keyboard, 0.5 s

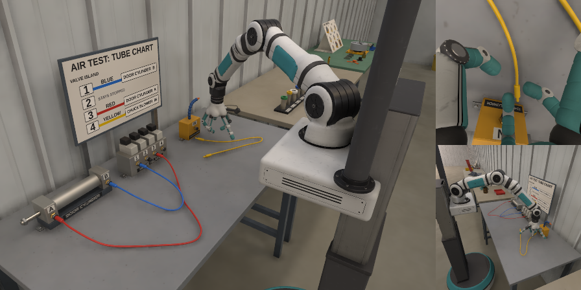R 13 713 1420, 0 100 0, -93 0 -36, 40, tips 0 -28 132, 112 -37 129, 16 23 132, -17 23 133, -111 -36 131. Base. Camera 771, 1 49 87, 100 -3 0

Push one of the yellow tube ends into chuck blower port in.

> d1 f47 s2 e2 x1
